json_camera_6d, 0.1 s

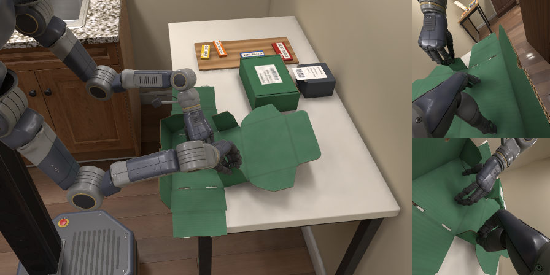R 64 93 1169, 51 61 61, 6 -73 68, 0, tips 13 40 124, 18 52 126, 4 54 125, -13 51 123, -27 50 110. L -35 45 1311, 2 72 69, -39 -63 67, 96, tips 15 14 122, 21 -106 124, 6 -110 124, -13 -107 121, -27 -102 104. Base. Camera 973, 0 -71 -71
{"right": {"position": [0.064, 0.093, 1.169], "rotation": [-0.860, 0.309, 0.405, 0.057, -0.731, 0.680], "gripper": 0.000, "thumb": [0.013, 0.040, 0.124], "index": [0.018, 0.052, 0.126], "middle": [0.004, 0.054, 0.125], "ring": [-0.013, 0.051, 0.123], "little": [-0.027, 0.050, 0.110]}, "left": {"position": [-0.035, 0.045, 1.311], "rotation": [-0.921, 0.285, -0.265, -0.388, -0.632, 0.670], "gripper": 0.096, "thumb": [0.015, 0.014, 0.122], "index": [0.021, -0.106, 0.124], "middle": [0.006, -0.110, 0.124], "ring": [-0.013, -0.107, 0.121], "little": [-0.027, -0.102, 0.104]}, "base": [0.000, 0.000, 0.000]}

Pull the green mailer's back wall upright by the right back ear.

{"right": {"position": [0.041, 0.093, 1.172], "rotation": [-0.804, 0.338, 0.489, 0.106, -0.728, 0.677], "gripper": 0.000, "thumb": [0.019, 0.073, 0.107], "index": [0.019, 0.032, 0.116], "middle": [0.004, 0.047, 0.120], "ring": [-0.011, 0.043, 0.119], "little": [-0.027, 0.050, 0.110]}, "left": {"position": [-0.038, 0.055, 1.325], "rotation": [-0.922, 0.274, -0.275, -0.388, -0.653, 0.650], "gripper": 0.092, "thumb": [0.012, 0.007, 0.123], "index": [0.021, -0.105, 0.125], "middle": [0.005, -0.093, 0.127], "ring": [-0.013, -0.107, 0.121], "little": [-0.028, -0.104, 0.102]}, "base": [0.000, 0.000, 0.000]}
